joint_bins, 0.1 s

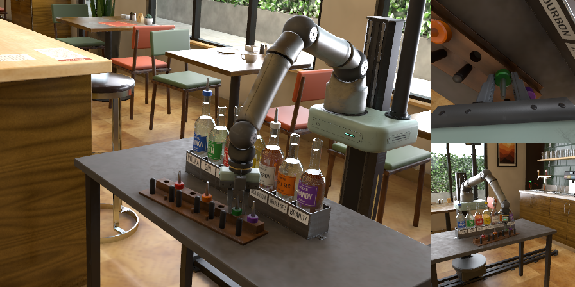R joints -12 63 1 79 -2 37 -39, 633 131 49, 0 0 -100, -79 61 0, 29. Torso joints 588. Base. Camera 1641 1233 749, -60 -73 -32, -78 62 6

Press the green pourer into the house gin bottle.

128 124 128 130 128 130 128 0 128 128 128 128
